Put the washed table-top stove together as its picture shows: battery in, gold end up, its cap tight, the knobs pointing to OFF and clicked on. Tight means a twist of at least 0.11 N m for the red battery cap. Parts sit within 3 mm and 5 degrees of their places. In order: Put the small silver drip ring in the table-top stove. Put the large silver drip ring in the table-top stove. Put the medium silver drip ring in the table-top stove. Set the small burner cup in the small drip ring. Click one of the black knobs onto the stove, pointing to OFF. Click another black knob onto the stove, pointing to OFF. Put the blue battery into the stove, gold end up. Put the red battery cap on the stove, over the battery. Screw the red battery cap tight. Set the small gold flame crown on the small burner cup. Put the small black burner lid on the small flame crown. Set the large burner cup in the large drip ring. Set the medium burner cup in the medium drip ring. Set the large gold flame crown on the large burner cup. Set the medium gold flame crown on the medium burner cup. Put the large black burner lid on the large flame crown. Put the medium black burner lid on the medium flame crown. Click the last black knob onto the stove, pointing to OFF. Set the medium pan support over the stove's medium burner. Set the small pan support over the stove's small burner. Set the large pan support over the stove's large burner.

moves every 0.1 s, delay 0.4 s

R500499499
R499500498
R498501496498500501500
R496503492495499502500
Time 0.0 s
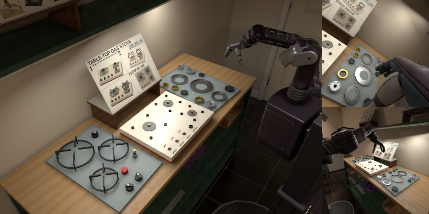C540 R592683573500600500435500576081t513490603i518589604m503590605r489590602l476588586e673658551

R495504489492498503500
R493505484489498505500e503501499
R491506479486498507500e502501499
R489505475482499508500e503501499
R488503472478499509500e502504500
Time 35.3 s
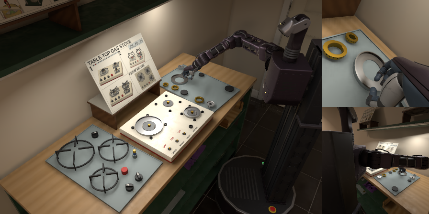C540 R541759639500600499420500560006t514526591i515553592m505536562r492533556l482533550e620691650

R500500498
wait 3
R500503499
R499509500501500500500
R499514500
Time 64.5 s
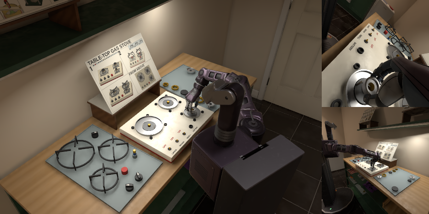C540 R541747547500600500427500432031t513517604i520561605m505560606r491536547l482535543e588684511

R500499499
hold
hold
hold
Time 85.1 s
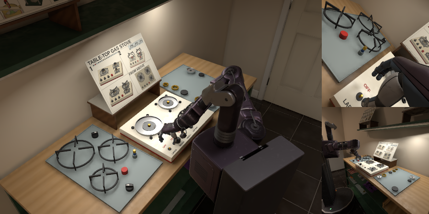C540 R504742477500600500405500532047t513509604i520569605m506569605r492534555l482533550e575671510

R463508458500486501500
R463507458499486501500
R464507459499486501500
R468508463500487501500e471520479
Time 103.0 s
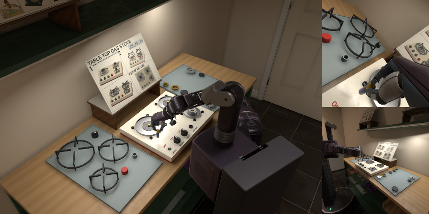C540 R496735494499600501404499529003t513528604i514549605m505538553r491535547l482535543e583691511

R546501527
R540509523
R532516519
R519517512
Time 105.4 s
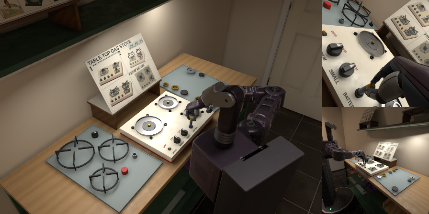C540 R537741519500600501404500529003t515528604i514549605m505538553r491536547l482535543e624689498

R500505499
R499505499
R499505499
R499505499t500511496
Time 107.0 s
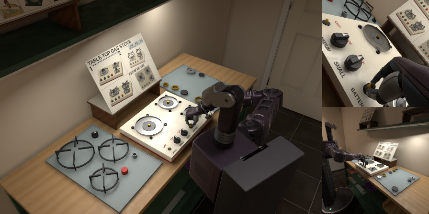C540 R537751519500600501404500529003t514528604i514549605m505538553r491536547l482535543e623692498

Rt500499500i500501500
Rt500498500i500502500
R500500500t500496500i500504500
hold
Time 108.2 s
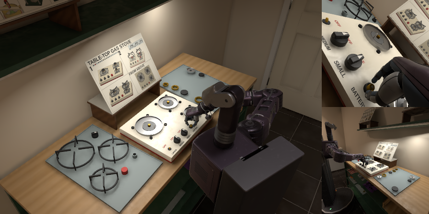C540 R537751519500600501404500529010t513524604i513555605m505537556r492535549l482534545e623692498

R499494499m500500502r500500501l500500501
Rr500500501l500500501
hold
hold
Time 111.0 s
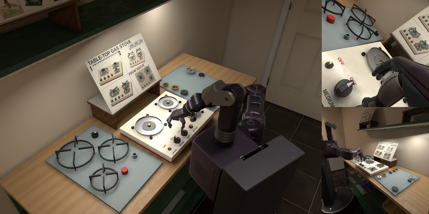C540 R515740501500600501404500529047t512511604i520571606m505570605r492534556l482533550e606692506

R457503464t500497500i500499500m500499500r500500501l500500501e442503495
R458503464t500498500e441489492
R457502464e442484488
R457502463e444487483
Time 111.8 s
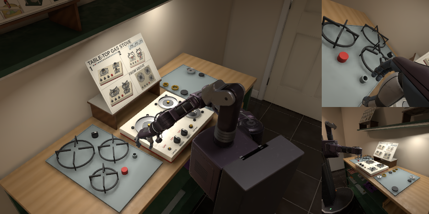C540 R477742470500600500404500529042t512512605i520567606m505566605r492534556l482533550e556693506

R482519484e485525483
R492522493e496530489
R498520498e501523494
R500512499e502512498
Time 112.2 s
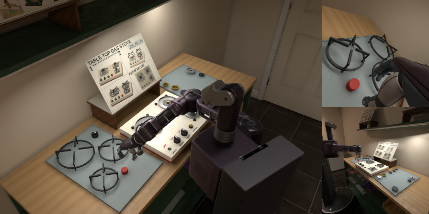C540 R459744455500600500404500529042t512512605i520567606m505566605r492534556l482533550e534691495

hold
hold
hold
hold
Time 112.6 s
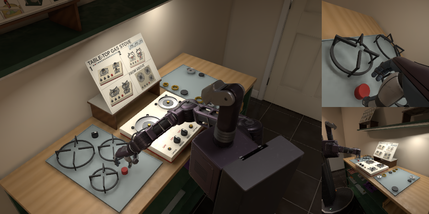C540 R456753452500600500404500529042t512512605i520567606m505566605r492534556l482533550e531702489

hold
R501500500
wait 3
R500506499e502510498
R500512499e504518496
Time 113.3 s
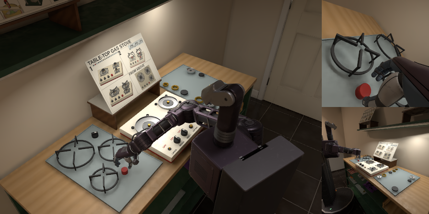C540 R456753452500600500404500529042t512512605i520567606m505566605r492534556l482533550e531703489

R500514499e503517495
R500513499t500505500i500495500m500495500
R500510499
R501506499t500505500i500494500m500495500
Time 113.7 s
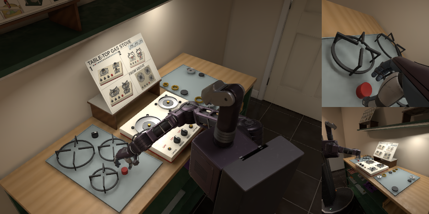C540 R456755452500600500404500529042t512512605i520567606m505566605r492534556l482533550e531704489

R501503499t500505500i500494500m500495500
Rt500504500i500494500m500495500
Rt500504500i500494500m500495500
R499500500t500500499m500497500
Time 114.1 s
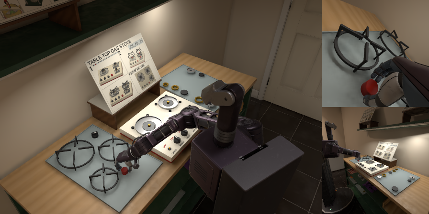C540 R456760452500600500404500529034t513516605i520562606m505562605r492534556l482533550e532710488

Rt501506499i500497499m500498499r500500499l500500499
R500500499t501513497i499496498m500496498r500500497l501500498
Rt502518496i499494498m500495498
Rt501516496l501500498
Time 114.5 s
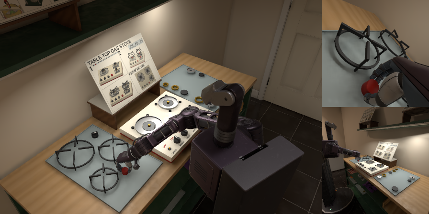C540 R456761452500600500404500529027t512518605i520557606m505558606r492534556l482533550e533710487

R500498499i499492498m499493498r500500498l501500498
R500489499r500500498
R501478500r500500498l500500498
R507469505500498500500r500500498l500500498e503476513
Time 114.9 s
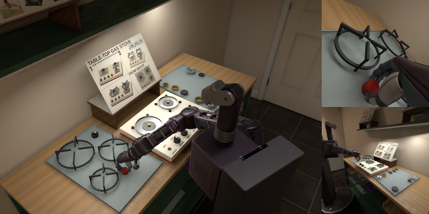C540 R456761452500600500404500529024t513520604i520557605m506558605r492534553l483533549e533710487

R515467512500495500500e512467522
R531474524500491500500r500500498l500500498e531471531
R545485534500487499500e551481536
R551489540500485499500e564490534
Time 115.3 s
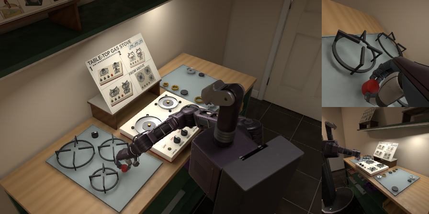C540 R456754452500600500404500528024t513520604i520557605m505557605r492533551l483533547e532708488

R552490541500484500500r500501498l500501499e569489528
R552491541500484499500
R552491540500484499500
R551490540500484499500
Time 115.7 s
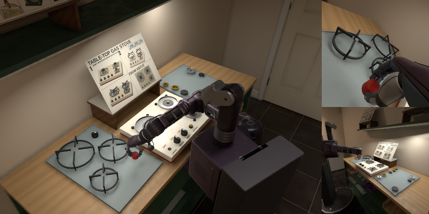C540 R471744464500600500401500513024t513520604i520557605m505557605r492533549l482533544e545697501

R551491540500484499500
R551493540500484499500r499501499l500501499
R551495540500484500500
R551498541499484500500
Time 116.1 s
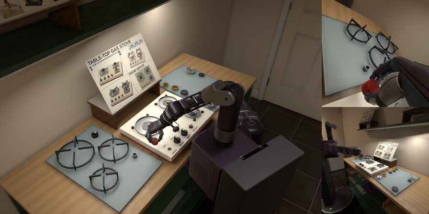C540 R494740483500600500401500489024t513520604i520557605m505557605r492534548l482534544e575691510

R550501541499485499500
R548505539500485499500
R543509534500486499500
R530513523500491499500e509501496
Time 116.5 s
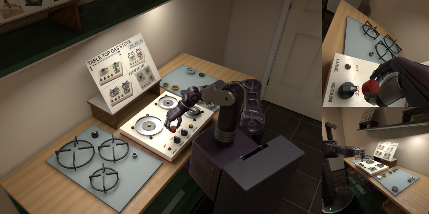C540 R516737501499600501406500466024t513520604i520557605m505557605r491535547l482535543e601687508

R515515511500496499500e504501498
R505509504
hold
R500500499501500500500
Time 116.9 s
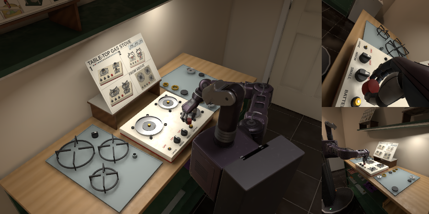C540 R535740517499600500415499447024t513520604i520557605m505557605r491535547l482535543e613689504

hold
hold
R499500499
R499502499
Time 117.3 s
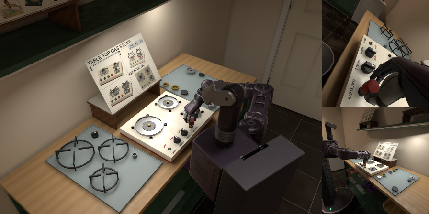C540 R538743519500600500416500445024t513520604i520557605m505557605r491535547l482535543e613689504

R499504499
R499505499
R499505499
R500505499
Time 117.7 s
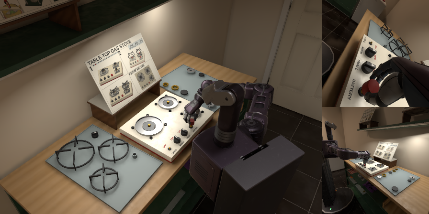C540 R538744519500600500416500445024t513520604i520557605m505557605r491535547l482535543e614689503

R500505499
R500505499
R499505499
R499505499
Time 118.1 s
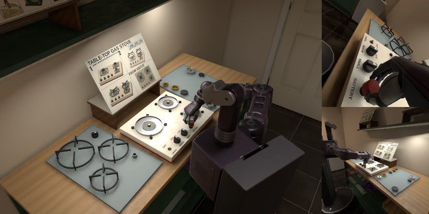C540 R538746519500600500416500445024t513520604i520557605m505557605r491535547l482535543e613690504

R500503499
R500501499
R500500499
hold
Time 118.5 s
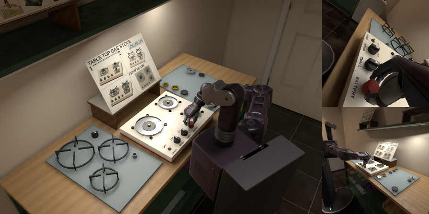C540 R538749519500600500416500445024t513520604i520557605m505557605r491535547l482535543e613691504

Rt500514496m501493497r500501500
hold
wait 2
R499500499500519499500t501516496i499491498m500492497
R499500499500539499500t501517495
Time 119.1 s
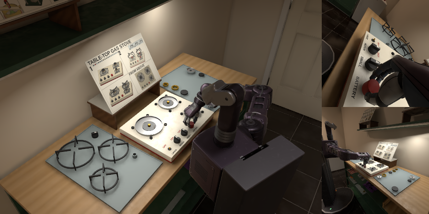C540 R538749519500600500416500445024t512520604i520556605m505557605r491535547l482535543e613692503

R500500499500545500500
R500500499500543501500m499491497
R499500499500542500500t504517496i498491497
R499500499500541500500
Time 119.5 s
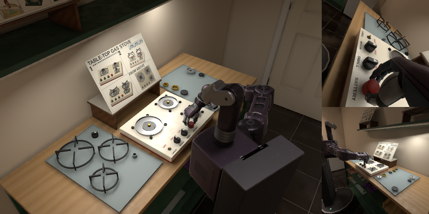C540 R537749519501600500407501463024t511520604i520556605m506557605r491536547l482535543e615691503

R499500499501543500500
R499500499501545500500
R499500500501547500500
R499500500500548500500
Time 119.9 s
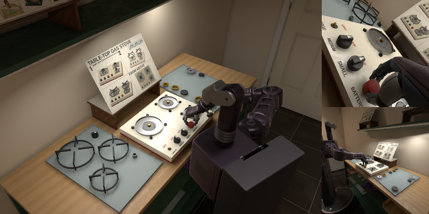C540 R537749519501600499404501527024t511521604i520556605m506558605r491536547l482535543e622689499

R499499500501536500500t502509498i499495499m500495499e479506511
R500499499501515500500t499500500i500500501m500501500
R500500499500489499500t500498500i500502500m500503500
R500500498500464499500t500496500i500504500m500504500
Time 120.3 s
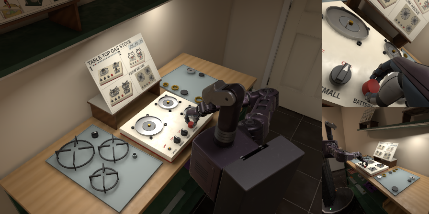C540 R537749519500600499442501582024t512521604i520556605m506558605r491536547l482535543e619693500

R500500498500452500500i500504499m500504500
R500500498500453500500m500502500e517485492
R500499499500455500500t500498500i500502500
R500499500500458500500i500502500r500498502l501498502
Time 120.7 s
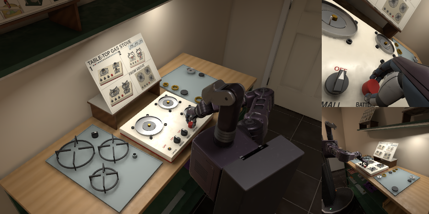C540 R537749519501600499448501585028t512518604i520558606m506560605r491536547l482535543e615694502

R499499500500459501500t501500500r500498505l500498505
R499499500499458501500t501500500i500501500m500501500l500499503
R499499500499455500500l500500502
R499499499500451500500t501505500i500496500m499496500r500500504l501500504
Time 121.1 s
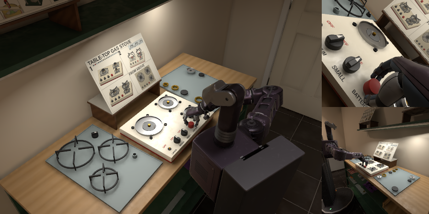C540 R538749518502600500405502532034t511516604i520562605m506562605r491536547l482535543e623689499

R499499499500448501500r500500504e468505515
R499500499499452501500t500505500i500496500
R499499499500472500500t500504500i500496500m500496500l500500501
R500499498500498499500t500499500i500496500m500496500
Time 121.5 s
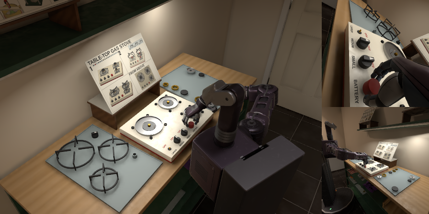C540 R538749519502600500405501468035t512515604i520563605m506563605r491534552l482533546e618689501

R500499498501526499500i500496500m500501500
R500500499501545500500t500504499i500499500m500499500
R501500499501550500500t501513497i499497499m500496498r500500498l500500498e531491486
R500500499500548500500t501519496i499493498m500492498
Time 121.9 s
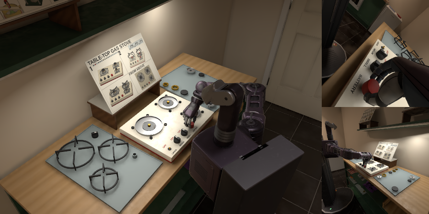C540 R537749519500600499434500425026t513519605i520558605m505558605r491534556l482533550e606691506

R499500499500545500500t502518495i498490497m500490496r500500497l501500498
R499499499500542501500l501501498
R499500499501541501500r500500498
R499500499500542500500r500500498l500500498
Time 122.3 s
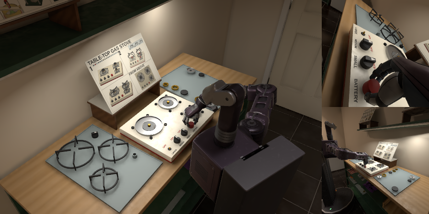C540 R538749519502600500402502478025t512521604i520558605m505559605r492534555l482533549e617689502

R499499499500544500500m500490497r500500498l500500498
R499499500501548500500
R499499500501552500500t501515496i499491498m500491497r500500498
R499499500501537501500t500507499i499496499m500496499r500500499
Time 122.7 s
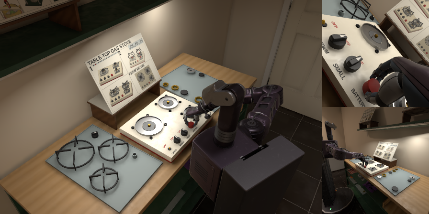C540 R538749519501600500409501541023t513522604i520557605m505558605r492534552l482534547e622687499

R499499500501513500500t499500500i500501500m500501500r500500501l500500501
R500499499500485499500t500498500i500503500m500503500
R500499499499461499500t500497500i500505500m500505500
R500500498499451500500e524487488
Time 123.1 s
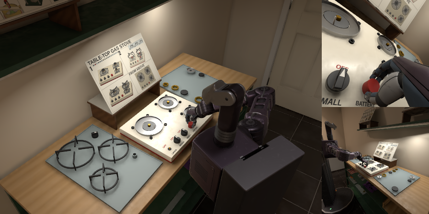C540 R537749519500600499457501590024t513521604i520557605m505558605r492534550l482533545e616692502

R500500498500452501500m500502500
R500499499500456501500t500498500r500500502l500500501e507486497
R500499500500459500500i500501500l500499502
R499499500500461501500r500500503
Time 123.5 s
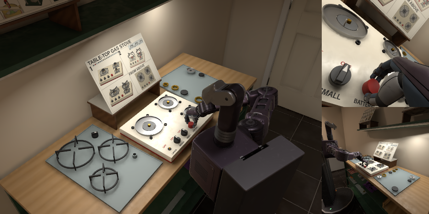C540 R537749519501600499431502572030t513518605i520560605m505561605r492534551l482533546e618692501

R499499500500460501500l501499502
R500499500500456500500
R499499499499453500500t500506500i500495500m500495500r500500501l500500502
R499500499499449500500r500500501
